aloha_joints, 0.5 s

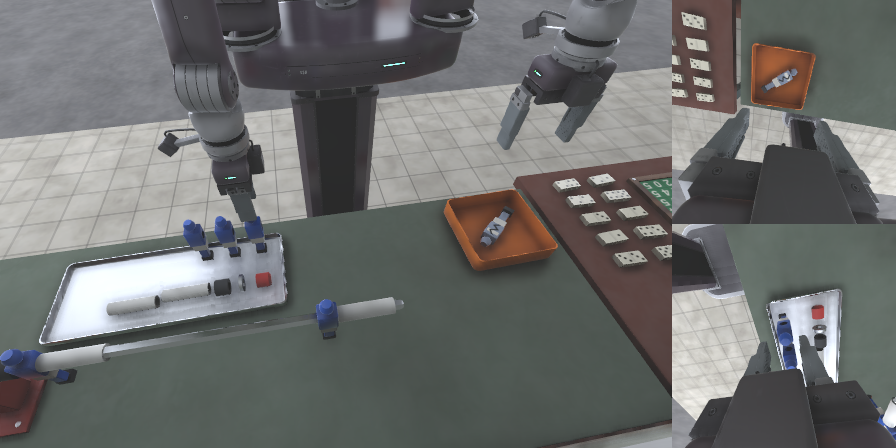R joints 9 6 59 106 1 8 -101, 311 -228 951, 1 0 -100, 100 1 1, 43. L joints 15 8 28 120 0 24 -15, 339 262 1053, 0 0 -100, 0 -100 0, 94. Torso joints 819. Base. Camera 733 -126 1390, -62 9 -78, 16 99 -2
[0.258, 0.142, 0.482, 2.091, 0.003, 0.421, -0.261, 1.00, 0.157, 0.105, 1.029, 1.852, 0.018, 0.146, -1.759, 0.45, 0.819, 0.000, 0.000, 0.000]

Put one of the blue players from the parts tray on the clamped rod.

[0.258, 0.142, 0.482, 2.091, 0.002, 0.421, -0.260, 1.00, 0.155, 0.168, 1.058, 1.805, 0.017, 0.102, -1.756, 0.40, 0.819, 0.000, 0.000, 0.001]
